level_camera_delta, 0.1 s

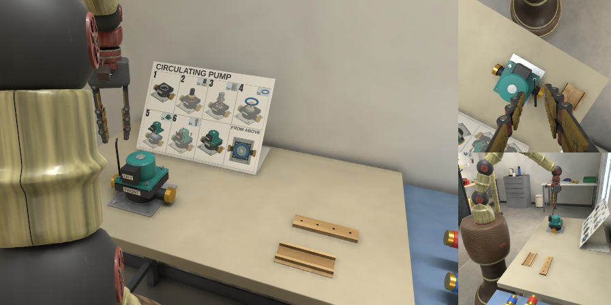R -266 417 826, 1 100 -7, -98 0 -21, 36. Base. Camera 618, 2 49 87, 100 -4 0

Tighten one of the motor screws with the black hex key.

R500516500499496500486
